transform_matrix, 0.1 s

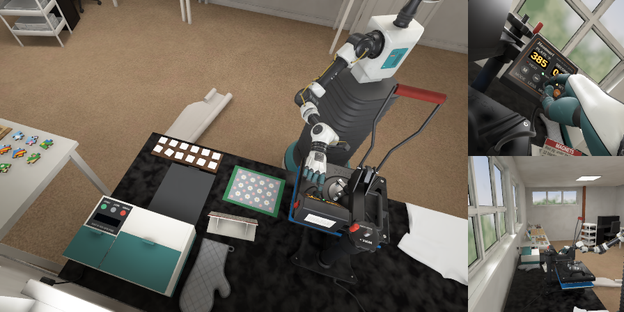R 576 -576 275, 51 -28 -82, 71 -39 58, 0, tips 33 78 95, 29 109 121, 6 40 64, -10 37 59, -22 38 54. Base. Camera 933 -1009 1124, -54 15 -83, 21 98 4
matrix: 0.485 0.713 0.506 0.576 0.875 -0.395 -0.281 -0.576 -0.001 0.579 -0.815 0.275; gripper: 0.000; thumb: 0.033 0.078 0.095; index: 0.029 0.109 0.121; middle: 0.006 0.040 0.064; ring: -0.010 0.037 0.059; little: -0.022 0.038 0.054
base: 0.000 0.000 0.000

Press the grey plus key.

matrix: 0.486 0.715 0.502 0.577 0.874 -0.396 -0.282 -0.577 -0.002 0.576 -0.817 0.272; thumb: 0.032 0.078 0.095; index: 0.029 0.110 0.121
